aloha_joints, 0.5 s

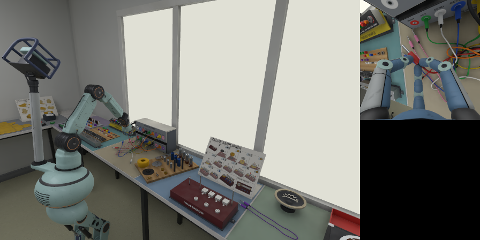R joints 10 27 109 -106 -18 -106, 585 -37 143, 55 19 -82, -71 -41 -57, 12, tips 0 -24 147, 8 2 144, -9 0 144. Torso joints 284. Base. Camera -872 -1080 857, 89 33 -31, 35 -94 2
[0.180, 0.463, 1.903, -1.856, -0.321, -1.847, 0.09, 0.000, -0.024, 0.147, 0.008, 0.002, 0.144, -0.009, 0.000, 0.144, 0.284, 0.000, 0.000, 0.000]

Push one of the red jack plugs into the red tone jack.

[0.057, 0.479, 1.869, -1.607, 0.170, -1.472, 0.00, 0.000, -0.025, 0.147, -0.003, 0.000, 0.139, 0.002, -0.001, 0.139, 0.284, 0.000, 0.000, 0.000]
